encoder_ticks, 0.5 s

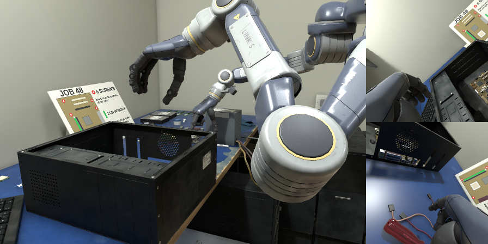R joints 82 78 -102 80 107 -47 -45, 483 -410 93, 0 1 -100, 85 53 0, 70, tips 15 -10 124, 17 105 124, 6 44 78, -10 41 66, -22 39 59. L joints 41 66 -56 118 37 -89 33, 522 139 326, 34 1 -94, -91 26 -33, 47, tips 15 -16 124, 21 -78 125, 4 -77 126, -13 -78 122, -28 -80 109. Torso joints 663. Base. Camera 341 743 411, 19 -95 -24, -98 -19 -2
2983,2937,893,2957,3260,1508,1536,70,15,-10,124,17,105,124,6,44,78,-10,41,66,-22,39,59,2515,2796,1409,3386,2470,1034,2419,47,15,-16,124,21,-78,125,4,-77,126,-13,-78,122,-28,-80,109,663,0,0,2048

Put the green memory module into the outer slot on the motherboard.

2956,2945,908,2926,3264,1501,1552,60,15,-1,124,15,93,125,6,44,74,-10,40,65,-21,39,59,2515,2796,1409,3385,2470,1035,2419,47,15,-16,124,21,-78,125,4,-77,126,-13,-77,122,-28,-79,109,663,0,0,2048
